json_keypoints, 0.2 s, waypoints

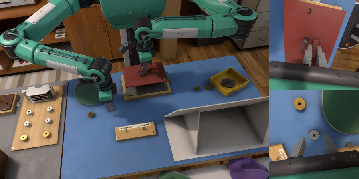R 565 -173 37, 0 -1 -100, -100 -2 0, 48. L 439 4 96, 0 0 -100, -100 -2 0, 12. Base. Camera 1145 -76 784, -65 2 -76, 12 99 -7
{"right": {"points": [564.8, -171.9, 157.3, 598.5, -171.9, 37.2, 530.7, -173.4, 37.4]}, "left": {"points": [438.4, 4.2, 216.3, 422.9, 3.5, 96.3, 454.6, 4.2, 96.3]}, "base": [0.0, 0.0, 0.000]}

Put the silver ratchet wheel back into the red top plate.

{"right": {"points": [564.2, -171.8, 140.0, 597.8, -171.8, 19.9, 530.0, -173.3, 20.1]}, "left": {"points": [437.8, 4.2, 215.9, 428.7, 3.1, 95.8, 448.7, 3.6, 96.0]}}
